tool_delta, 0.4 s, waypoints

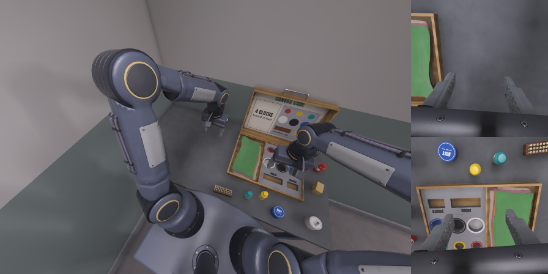R 301 523 218, 1 100 -1, -95 1 32, 74. L 40 541 423, 0 100 1, -90 -1 44, 69. Base. Head 26 54. Camera 774, 0 81 58, 100 0 0

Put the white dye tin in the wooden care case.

R501500500500500500500 L500500500500500500500 B480392516
